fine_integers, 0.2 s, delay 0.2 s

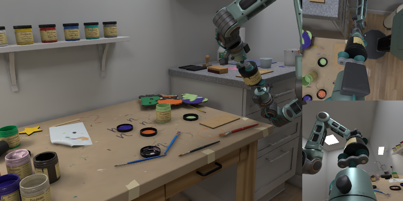R 374 97 191, 0 61 79, 100 0 1, 40. L 394 141 247, -1 -61 -79, -99 14 -10, 0. Camera -271 1084 443, 79 -55 -27, -59 -81 -5
37372,9710,19050,-5101,-5197,-15148,4000,39416,14145,24684,16906,-20154,6746,0

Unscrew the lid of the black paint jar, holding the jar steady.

37347,10461,20061,-5107,-5199,-15146,4000,39386,14051,24756,16963,-20155,6874,0
